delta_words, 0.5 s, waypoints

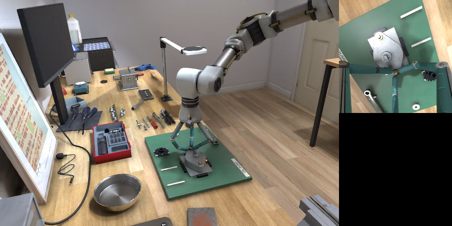R 52 567 826, 0 100 0, -79 0 61, 16, tips 0 -14 166, 13 7 167, -13 6 167. Base. Camera 605, -2 43 90, 100 5 0

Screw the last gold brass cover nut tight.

R right 0 ccw 47 open 1t500499501i500500500m500501500
